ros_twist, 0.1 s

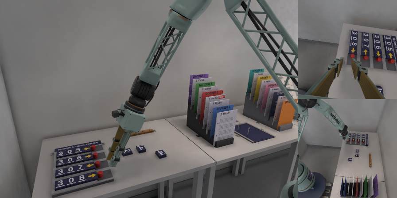R 671 417 116, 12 41 -90, 96 -27 1, 37. Base. Camera -17 749 639, 75 -58 -31, -61 -79 0

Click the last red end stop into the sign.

twist: {linear: {x: -0.167, y: -0.121, z: 0.147}, angular: {x: 0.00, y: 0.00, z: 0.00}}
gripper: {position: 0.037}
cmd_vel: {linear: {x: 0.000, y: 0.000}, angular: {z: 0.00}}
